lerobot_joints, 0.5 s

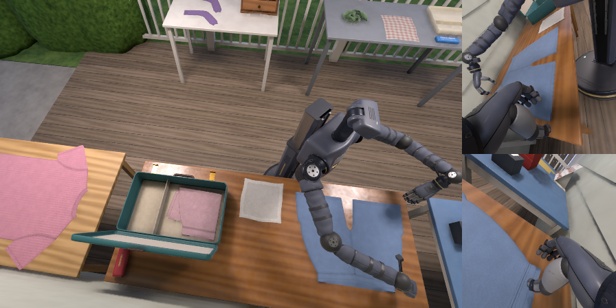R joints 77 30 -73 54 85 -56 -16, 731 -208 69, 0 0 -100, 82 57 0, 54, tips 15 13 124, 21 81 126, 4 81 125, -12 82 122, -27 84 109. L joints 59 41 -39 84 99 -103 -67, 518 226 120, 0 0 -100, 27 96 0, 53, tips 15 -13 124, 21 -81 126, 4 -81 125, -12 -82 122, -27 -84 109. Torso joints 575. Base. Camera 163 -819 1392, -35 30 -88, 65 76 0
{"right_j1.pos": 77.5, "right_j2.pos": 30.4, "right_j3.pos": -72.9, "right_j4.pos": 53.8, "right_j5.pos": 84.7, "right_j6.pos": -56.3, "right_j7.pos": -16.4, "right_grip.pos": 56, "right_thumb_x.pos": 15.2, "right_thumb_y.pos": 12.5, "right_thumb_z.pos": 124.3, "right_index_x.pos": 21.0, "right_index_y.pos": 81.4, "right_index_z.pos": 125.6, "right_middle_x.pos": 4.1, "right_middle_y.pos": 80.8, "right_middle_z.pos": 124.9, "right_ring_x.pos": -12.4, "right_ring_y.pos": 82.3, "right_ring_z.pos": 121.7, "right_little_x.pos": -27.3, "right_little_y.pos": 84.0, "right_little_z.pos": 109.4, "left_j1.pos": 58.9, "left_j2.pos": 41.4, "left_j3.pos": -39.1, "left_j4.pos": 84.4, "left_j5.pos": 99.5, "left_j6.pos": -103.1, "left_j7.pos": -66.9, "left_grip.pos": 56, "left_thumb_x.pos": 15.1, "left_thumb_y.pos": -12.7, "left_thumb_z.pos": 124.5, "left_index_x.pos": 20.9, "left_index_y.pos": -80.8, "left_index_z.pos": 125.6, "left_middle_x.pos": 4.2, "left_middle_y.pos": -81.4, "left_middle_z.pos": 125.4, "left_ring_x.pos": -12.4, "left_ring_y.pos": -81.7, "left_ring_z.pos": 121.6, "left_little_x.pos": -27.3, "left_little_y.pos": -83.7, "left_little_z.pos": 109.3, "t1.pos": 575.5, "forward.pos": 0.0, "left.pos": 0.0, "turn_left.pos": 0.0}

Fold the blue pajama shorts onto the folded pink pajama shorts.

{"right_j1.pos": 76.4, "right_j2.pos": 30.1, "right_j3.pos": -72.8, "right_j4.pos": 52.7, "right_j5.pos": 84.8, "right_j6.pos": -55.2, "right_j7.pos": -17.6, "right_grip.pos": 56, "right_thumb_x.pos": 15.3, "right_thumb_y.pos": 12.3, "right_thumb_z.pos": 124.3, "right_index_x.pos": 21.0, "right_index_y.pos": 81.6, "right_index_z.pos": 125.6, "right_middle_x.pos": 4.1, "right_middle_y.pos": 80.5, "right_middle_z.pos": 125.2, "right_ring_x.pos": -12.4, "right_ring_y.pos": 82.1, "right_ring_z.pos": 121.7, "right_little_x.pos": -27.1, "right_little_y.pos": 83.6, "right_little_z.pos": 109.3, "left_j1.pos": 65.1, "left_j2.pos": 32.5, "left_j3.pos": -52.3, "left_j4.pos": 70.6, "left_j5.pos": 99.7, "left_j6.pos": -104.1, "left_j7.pos": -86.2, "left_grip.pos": 56, "left_thumb_x.pos": 15.2, "left_thumb_y.pos": -12.6, "left_thumb_z.pos": 124.5, "left_index_x.pos": 20.9, "left_index_y.pos": -80.6, "left_index_z.pos": 125.6, "left_middle_x.pos": 4.1, "left_middle_y.pos": -81.5, "left_middle_z.pos": 125.4, "left_ring_x.pos": -12.5, "left_ring_y.pos": -81.5, "left_ring_z.pos": 121.6, "left_little_x.pos": -27.3, "left_little_y.pos": -83.4, "left_little_z.pos": 109.3, "t1.pos": 576.7, "forward.pos": 0.3, "left.pos": 0.0, "turn_left.pos": 0.0}
